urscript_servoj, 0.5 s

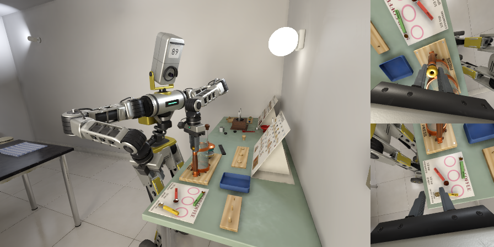R joints 100 88 -107 101 -60 85 -95, 336 -370 943, -13 49 -86, 97 26 1, 35. L joints 106 -8 -102 88 -73 77 162, 341 -118 971, 0 0 -100, -94 34 0, 26. Torso joints 406. Base. Camera 819 -798 1314, -59 76 -26, 80 60 -5
servoj([1.7445, 1.5386, -1.8679, 1.7711, -1.0558, 1.4750, -1.6594]) # right
rq_move(174) # right
servoj([1.8557, -0.1326, -1.7763, 1.5335, -1.2707, 1.3518, 2.8281]) # left
rq_move(195) # left
set_torso([0.406])
set_base([0.000, 0.000, 0.0000])

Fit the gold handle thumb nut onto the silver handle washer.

servoj([1.7444, 1.5381, -1.8679, 1.7701, -1.0554, 1.4755, -1.6600]) # right
servoj([1.7910, -0.1200, -1.7172, 1.5379, -1.3463, 1.4129, 1.8808]) # left
rq_move(255) # left
set_base([0.000, 0.000, 0.0002])
